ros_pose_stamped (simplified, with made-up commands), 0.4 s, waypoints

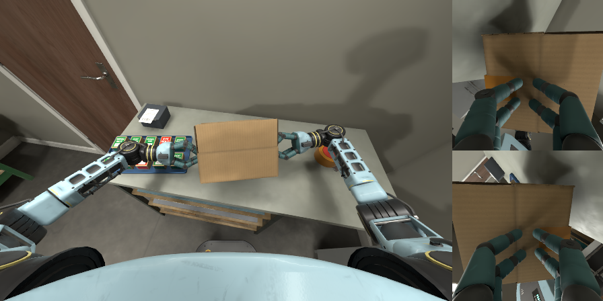R 472 -182 140, -11 98 -18, -65 -21 -73, 15, tips 18 -15 131, 19 16 131, -19 20 133, -19 -10 128. L 441 115 139, 10 -98 -18, 68 -7 73, 14, tips 19 15 131, 19 -15 131, -19 -20 133, -19 10 129. Base. Head 0 55. Camera 126 0 616, 57 0 -82, 0 -100 0
right_pose: {position: {x: 0.4722, y: -0.1824, z: 0.1396}, orientation: {x: -0.731, y: 0.235, z: 0.264, w: 0.584}}
right_gripper: {position: 0.0150}
right_thumb: {thumb_x: 0.0183, thumb_y: -0.0155, thumb_z: 0.1309}
right_index: {index_x: 0.0186, index_y: 0.0158, index_z: 0.1313}
right_middle: {middle_x: -0.0186, middle_y: 0.0198, middle_z: 0.1329}
right_ring: {ring_x: -0.0186, ring_y: -0.0099, ring_z: 0.1284}
left_pose: {position: {x: 0.4408, y: 0.1153, z: 0.1393}, orientation: {x: 0.701, y: 0.312, z: -0.203, w: 0.608}}
left_gripper: {position: 0.0143}
left_thumb: {thumb_x: 0.0186, thumb_y: 0.0152, thumb_z: 0.1313}
left_index: {index_x: 0.0186, index_y: -0.0153, index_z: 0.1314}
left_middle: {middle_x: -0.0186, middle_y: -0.0201, middle_z: 0.1332}
left_ring: {ring_x: -0.0186, ring_y: 0.0096, ring_z: 0.1286}
base: {forward: 0.0000, left: 0.0000, turn_left: 0.000}
head: {pan: 0.001, tilt: 0.960}

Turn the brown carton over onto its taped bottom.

right_pose: {position: {x: 0.4752, y: -0.1752, z: 0.1146}, orientation: {x: -0.826, y: 0.054, z: 0.097, w: 0.553}}
right_gripper: {position: 0.0148}
right_thumb: {thumb_x: 0.0182, thumb_y: -0.0154, thumb_z: 0.1309}
right_index: {index_x: 0.0186, index_y: 0.0154, index_z: 0.1312}
right_middle: {middle_x: -0.0186, middle_y: 0.0157, middle_z: 0.1308}
right_ring: {ring_x: -0.0186, ring_y: -0.0195, ring_z: 0.1330}
left_pose: {position: {x: 0.4440, y: 0.1207, z: 0.1150}, orientation: {x: 0.815, y: 0.141, z: -0.041, w: 0.560}}
left_gripper: {position: 0.0145}
left_thumb: {thumb_x: 0.0186, thumb_y: 0.0152, thumb_z: 0.1309}
left_index: {index_x: 0.0186, index_y: -0.0153, index_z: 0.1313}
left_middle: {middle_x: -0.0186, middle_y: -0.0152, middle_z: 0.1320}
left_ring: {ring_x: -0.0186, ring_y: 0.0200, ring_z: 0.1333}
